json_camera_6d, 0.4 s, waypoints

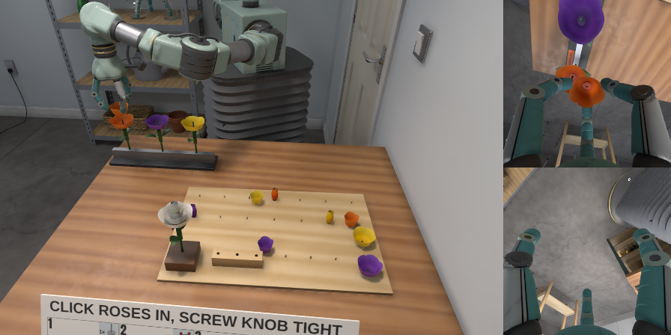R -444 -697 1537, 0 81 58, 34 55 -77, 142, tips 0 -82 147, 71 41 147, -71 41 147. L -399 -188 1026, 0 81 58, 64 44 -63, 48, tips 0 31 147, 28 -16 146, -28 -16 147. Base. Camera 672, 0 -81 -58
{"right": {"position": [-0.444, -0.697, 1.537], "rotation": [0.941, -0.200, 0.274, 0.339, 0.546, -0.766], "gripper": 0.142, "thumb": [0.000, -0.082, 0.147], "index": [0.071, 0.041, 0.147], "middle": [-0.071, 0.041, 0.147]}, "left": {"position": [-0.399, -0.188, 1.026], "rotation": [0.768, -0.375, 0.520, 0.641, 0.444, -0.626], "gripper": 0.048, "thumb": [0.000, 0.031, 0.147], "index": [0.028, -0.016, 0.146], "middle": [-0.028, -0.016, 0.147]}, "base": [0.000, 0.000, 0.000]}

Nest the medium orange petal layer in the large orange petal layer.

{"right": {"position": [-0.444, -0.697, 1.537], "rotation": [0.941, -0.198, 0.275, 0.339, 0.546, -0.766], "gripper": 0.142, "thumb": [0.000, -0.082, 0.147], "index": [0.071, 0.041, 0.147], "middle": [-0.071, 0.041, 0.147]}, "left": {"position": [-0.434, -0.201, 1.059], "rotation": [0.768, -0.372, 0.521, 0.640, 0.448, -0.624], "gripper": 0.033, "thumb": [0.000, 0.027, 0.145], "index": [0.022, -0.013, 0.145], "middle": [-0.023, -0.013, 0.145]}, "base": [0.000, 0.000, 0.000]}
